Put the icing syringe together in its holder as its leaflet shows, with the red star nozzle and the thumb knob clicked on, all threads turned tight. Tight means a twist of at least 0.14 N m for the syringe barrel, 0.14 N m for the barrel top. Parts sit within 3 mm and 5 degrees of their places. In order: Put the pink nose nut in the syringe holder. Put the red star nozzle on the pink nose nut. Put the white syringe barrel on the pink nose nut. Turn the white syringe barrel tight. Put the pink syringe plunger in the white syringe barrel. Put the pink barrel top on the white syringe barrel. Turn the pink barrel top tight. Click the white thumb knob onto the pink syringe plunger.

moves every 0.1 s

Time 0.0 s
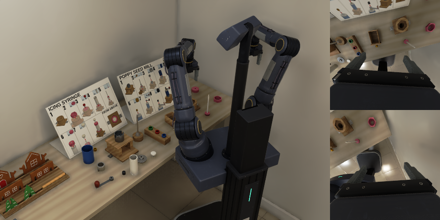C536 R625799761500600500591500542110e649729687 L535813739500600500591500542110e516733666

R500499499 L500499499
B500501504
B499502515
B497504531
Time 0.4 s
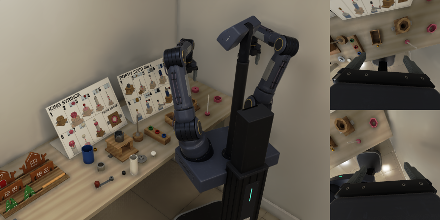C536 R621799762500600500589500545110e648729688 L532813737500600500589500545110e515733665

B496505545
B495507557
R499499498 B495508565
B494509572
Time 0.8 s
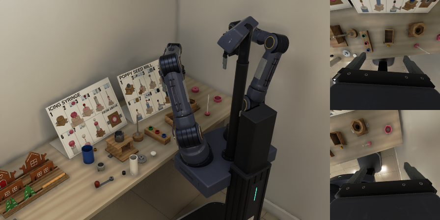C536 R597799763500600500580500560110e638729695 L514813723500600500580500560110e510733650

B494509574
B494509573
B495508566
B495507557
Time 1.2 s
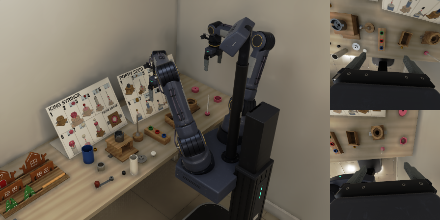C536 R570799759500600500566500575110e623729701 L496813703500600500566500575110e507733631

B496506547
B498504531
B499502516
hold
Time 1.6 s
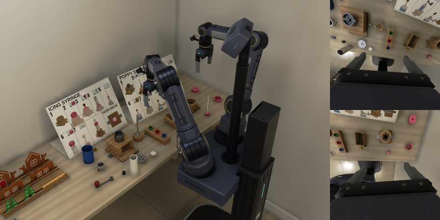C536 R559799756500600500560500580110e615729703 L490813695500600500560500580110e507733622

hold
hold
L500500498
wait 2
R507514506500500500460 L491501483
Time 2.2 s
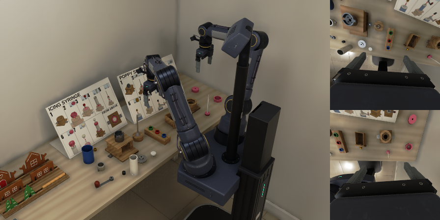C536 R560799756500600500560500580110e615729703 L490814695500600500560500580110e507733622

R513530515500499500460 L481502467
R517539519500499500460 L474503457
R519542522 L472504453
R520544522501500500460 L472504452
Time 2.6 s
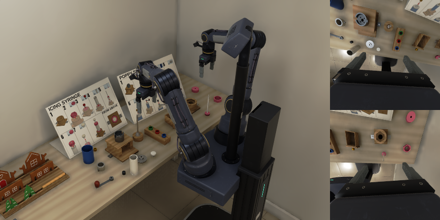C536 R566814764500600499560501580093e612730707 L480815679500600500560500580110e506731610

R520545523501499500473 L471504451
R520545523 L471504451
R519543523 L471504451
R520544523501499500500 L471504451
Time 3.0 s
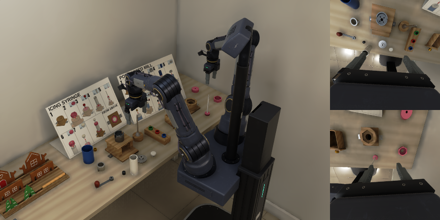C536 R574834774500600499559500581066e607734717 L468817659500600500560500580110e507730597

R520543522 L471504452
R520543522 L472504452
R519544523500499500500 L472504452
R519544523 L471504452
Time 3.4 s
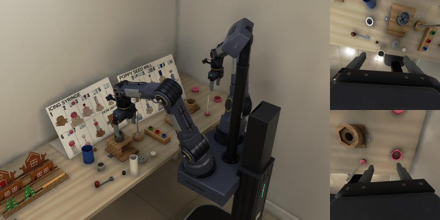C536 R581850783500600500558500581066e603742730 L457819642500600500560500580110e508730589

R519543522501499500500 L470504452
R517537519 L471504452
R513529515 L472504452
R508517509 L471504451
